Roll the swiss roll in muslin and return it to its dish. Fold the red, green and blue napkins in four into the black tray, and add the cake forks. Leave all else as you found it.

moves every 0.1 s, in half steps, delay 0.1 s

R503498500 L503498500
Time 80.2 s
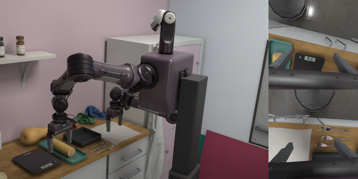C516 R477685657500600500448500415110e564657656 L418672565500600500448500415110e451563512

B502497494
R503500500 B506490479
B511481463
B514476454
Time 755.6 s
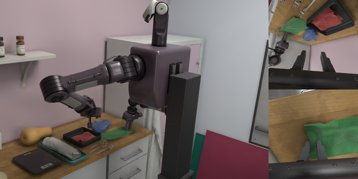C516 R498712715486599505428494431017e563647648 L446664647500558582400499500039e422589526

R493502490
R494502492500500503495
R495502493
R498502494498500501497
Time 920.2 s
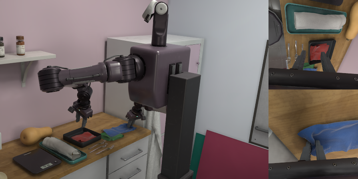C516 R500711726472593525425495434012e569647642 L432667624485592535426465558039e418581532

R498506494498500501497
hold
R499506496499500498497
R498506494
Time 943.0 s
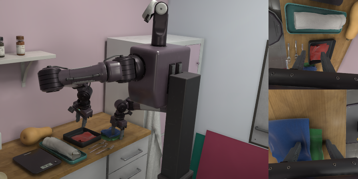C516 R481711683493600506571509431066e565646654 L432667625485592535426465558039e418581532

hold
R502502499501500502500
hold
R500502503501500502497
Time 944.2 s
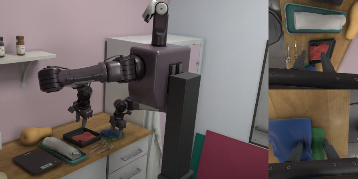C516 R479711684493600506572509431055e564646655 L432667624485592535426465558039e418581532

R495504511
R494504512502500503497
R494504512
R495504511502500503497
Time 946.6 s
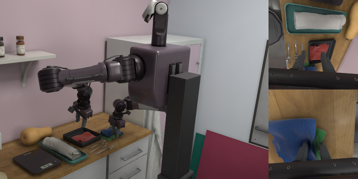C516 R477711686491599507571511430028e563646657 L432667624485592535426465558039e418581532

R503502500500498500496
hold
R503502498500500500500
R505502497500500500496
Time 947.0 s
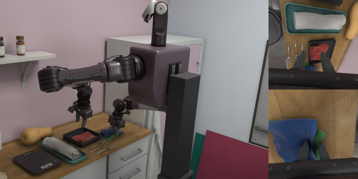C516 R477711687491599507571511431025e563646657 L432667625485592535426465558039e418581532

R504502499
R503504500500500500496
hold
R502504499499500498496
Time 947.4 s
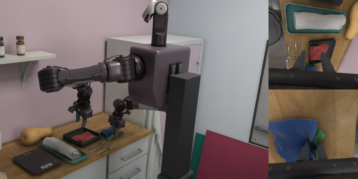C516 R477711687491599507571512431018e563646657 L432667624485592535426465558039e418581532

R500504500
R501504502500500500496
R500504503
R500504503499500498496
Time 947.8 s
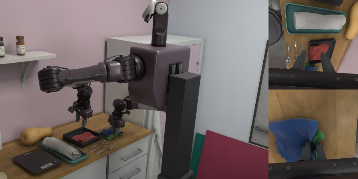C516 R476711687491599508571512431014e563646658 L432667624485592535426465558039e418581532

hold
R500506500498500501496
hold
R502504499
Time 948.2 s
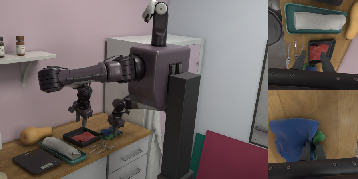C516 R476711688491599507571512431013e562646658 L432667624485592535426465558039e418581532

R500506500
hold
hold
hold
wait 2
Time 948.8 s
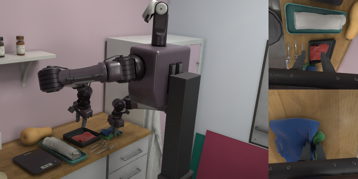C516 R475711688491599507571512431013e562645658 L432667624485592535426465558039e418581532

hold
R503504500
hold
R502502499
R503500498
R503500498499500498505
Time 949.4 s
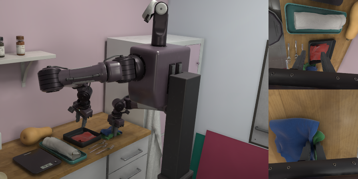C516 R475711688491599507571511431013e561646658 L432667625485592535426465558039e418581532

R503498498
hold
R503498498
hold
hold
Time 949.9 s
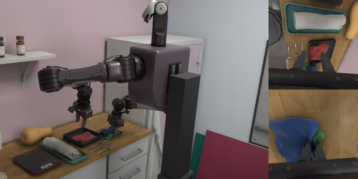C516 R475711688492599507571511430012e561646657 L432667625485592535426465558039e418581532

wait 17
R503498500501500502500
R503496500
R501494502501500502500
R500490500502500503500
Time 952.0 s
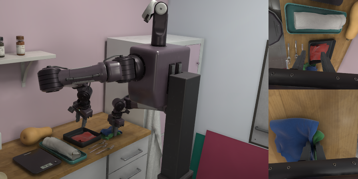C516 R475710688491599507571511431012e562646657 L432667625485592535426465558039e418581532

R500488500503498505500
R500486503503498505500
R500484503505500504500
R500482500505500504497
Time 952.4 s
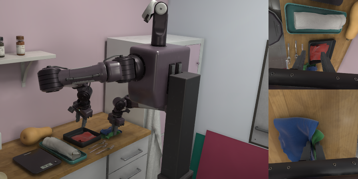C516 R475708688488599509571515431008e563646658 L432667625485592535426465558039e418581532

R500482500503500505500
R500482503505500507500
R500482503505500507500
R498482501505498507500
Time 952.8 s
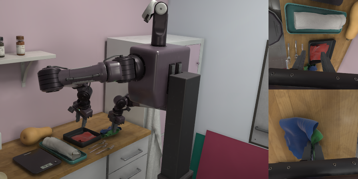C516 R474704689484598513571520432005e566645659 L432667625485592535426465558039e418581532

R498482501505498504500
R500482503505500504500
R500484503503500505500
R500486503503500505500
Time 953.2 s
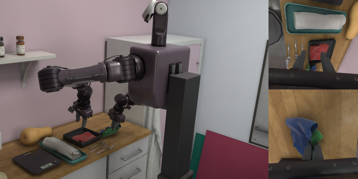C516 R474700689481597516570525433005e568645660 L432667625485592535426465558039e418581532

R501486502503500505500
R500488500
R502494499501500502500
R500496500
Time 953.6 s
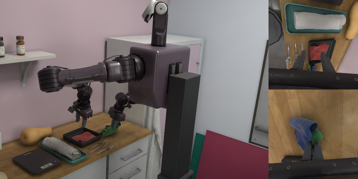C516 R473698690478596518570529434005e570644661 L432667625485592535426465558039e418581532

R503496500501500502500
hold
hold
R502500499
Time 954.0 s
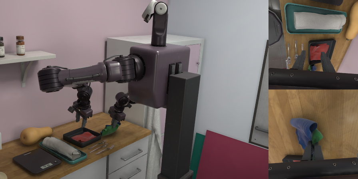C516 R473697690477596519569530434005e571644662 L432667625485592535426465558039e418581532

hold
R501498502
R501494502501500502500
R500490500502498503500
R500488500502498503500
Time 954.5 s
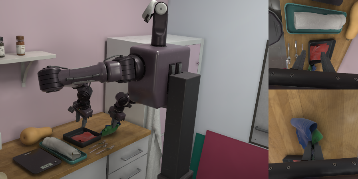C516 R473697690477595519569530434005e571644662 L432667625485592535426465558039e418581532

R500486503502500503500
R500484503505500504500
R498480504506500505500
R496478505505500507500
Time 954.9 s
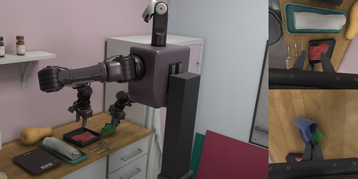C516 R472694690474594521569533436005e572643663 L432667625485592535426465558039e418581532

R495478503505500507500
R498478504506500505500
R496476505506498505500
R496476505506498508500
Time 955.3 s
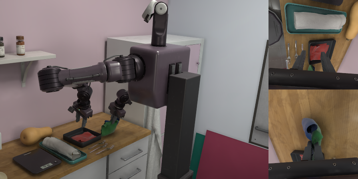C516 R471689691470592525567539437005e574642666 L432667625485592535426465558039e418581532

R496478505506500508500
R496478505505500507500
R496478505503500505500
R495480503505498504500
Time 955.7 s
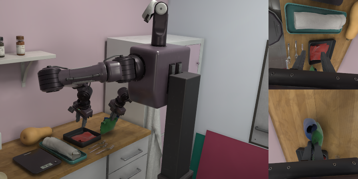C516 R470685693466589529566545439005e576641669 L432667625485592535426465558039e418581532

R495482503506498505500
R496482505505500507500
R496480505503500505500
R495480503505498504500
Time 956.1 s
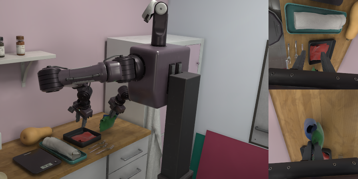C516 R468681694462587531564549441005e577639673 L432667625485592535426465558039e418581532

R492480503505498504500
R491480501503500505500
R491480501505500507500
R491480501506498505500
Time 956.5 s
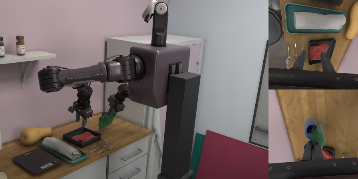C516 R466677694459585534563553443005e577638675 L432667625485592535426465558039e418581532

R491482501505498504500
R488484501504498502500
R488486501504500502500
R490488500502500503500
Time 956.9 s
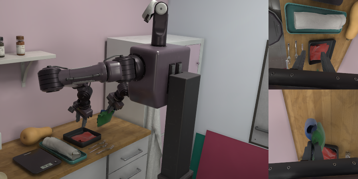C516 R463672695456582537562557447005e575636679 L432667625485592535426465558039e418581532

R490490500502498503500
R490492500502498503500
R488494501
R486496498503500500500
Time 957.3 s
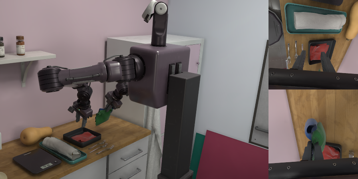C516 R461671695455581537562559448005e574636680 L432667625485592535426465558039e418581532

R485498493503498500500
R484496494
R481496491501500502500
R479498491
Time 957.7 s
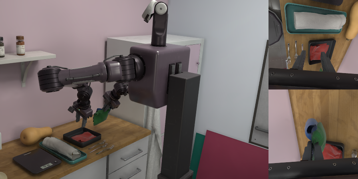C516 R457670694454580538562560449005e570635682 L432667625485592535426465558039e418581532

R478498489501498502500
R476496487501498502500
R476498487
R476498487503500500500
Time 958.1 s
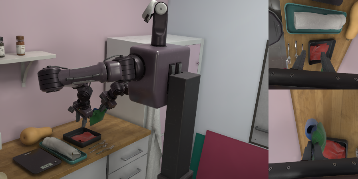C516 R451670692453580539562561450005e565635683 L432667625485592535426465558039e418581532

R475496486503498500500
R474496484
R474498484
R475498486
